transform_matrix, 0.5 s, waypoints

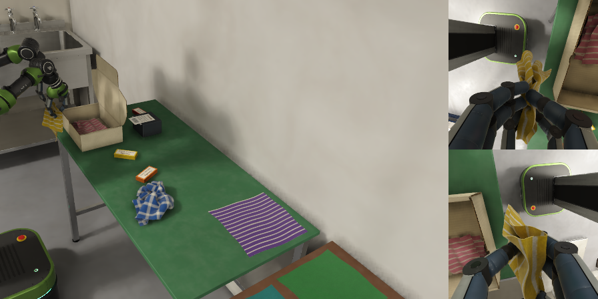R 376 -43 197, -16 12 -98, -99 0 16, 0, tips 0 -7 146, 12 4 147, -12 4 148. L 365 24 238, -16 -12 -98, 99 0 -16, 0, tips 0 12 143, 12 -1 145, -12 0 146. Base. Camera -64 -1761 1071, 55 65 -52, 80 -60 9
right matrix: -0.023 -0.987 -0.161 0.376 -0.993 0.004 0.117 -0.043 -0.114 0.163 -0.980 0.197; gripper: 0.000; thumb: 0.000 -0.007 0.146; index: 0.012 0.004 0.147; middle: -0.012 0.004 0.148
left matrix: -0.016 0.987 -0.161 0.365 0.993 -0.003 -0.116 0.024 -0.115 -0.162 -0.980 0.238; gripper: 0.000; thumb: 0.000 0.012 0.143; index: 0.012 -0.001 0.145; middle: -0.012 0.000 0.146
base: 0.000 0.000 0.000

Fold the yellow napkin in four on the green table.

right matrix: -0.028 -0.976 -0.217 0.388 -0.993 0.003 0.115 -0.043 -0.112 0.219 -0.969 0.149; thumb: 0.000 0.023 0.126; index: 0.012 -0.019 0.133; middle: -0.012 -0.022 0.133
left matrix: -0.021 0.978 -0.208 0.381 0.993 -0.003 -0.116 0.024 -0.114 -0.209 -0.971 0.191; thumb: 0.000 -0.012 0.130; index: 0.012 0.017 0.134; middle: -0.012 0.022 0.133
